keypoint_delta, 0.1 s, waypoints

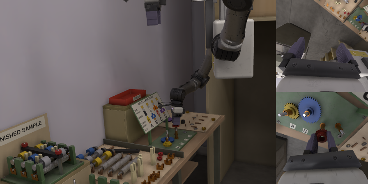R 187 645 1830, -11 99 -1, -9 0 100, 29. L 59 26 1225, 0 100 0, 17 0 98, 94. Base. Camera 756, -2 23 97, 100 7 0

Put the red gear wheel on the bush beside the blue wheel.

R500522501498500527503501470 B500500501
